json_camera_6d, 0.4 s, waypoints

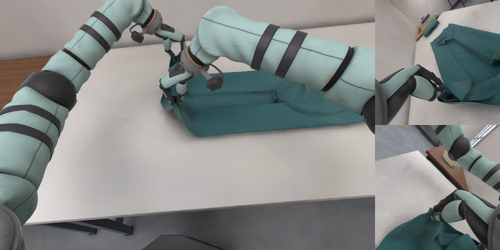R -29 -60 474, 7 58 81, -99 -5 13, 0, tips 11 36 105, 19 44 106, 3 40 105. L -35 -216 585, 7 58 81, -97 22 -7, 0, tips 14 -37 103, 19 -48 105, 3 -43 102. Base. Head 18 42. Camera 1268, -7 -58 -81
{"right": {"position": [-0.029, -0.060, 0.474], "rotation": [-0.115, 0.815, -0.569, -0.991, -0.052, 0.126], "gripper": 0.000, "thumb": [0.011, 0.036, 0.105], "index": [0.019, 0.044, 0.106], "middle": [0.003, 0.040, 0.105]}, "left": {"position": [-0.035, -0.216, 0.585], "rotation": [0.225, 0.786, -0.576, -0.972, 0.223, -0.074], "gripper": 0.000, "thumb": [0.014, -0.037, 0.103], "index": [0.019, -0.048, 0.105], "middle": [0.003, -0.043, 0.102]}, "base": [0.000, 0.000, 0.000], "head": [0.315, 0.733]}

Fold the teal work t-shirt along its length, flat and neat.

{"right": {"position": [-0.054, -0.043, 0.492], "rotation": [-0.114, 0.818, -0.564, -0.991, -0.054, 0.122], "gripper": 0.000, "thumb": [0.017, 0.067, 0.088], "index": [0.016, 0.021, 0.094], "middle": [0.005, 0.031, 0.099]}, "left": {"position": [-0.061, -0.204, 0.606], "rotation": [0.229, 0.784, -0.577, -0.971, 0.226, -0.078], "gripper": 0.000, "thumb": [0.017, -0.060, 0.090], "index": [0.016, -0.028, 0.096], "middle": [0.004, -0.040, 0.101]}, "base": [0.000, 0.000, 0.000], "head": [0.310, 0.736]}
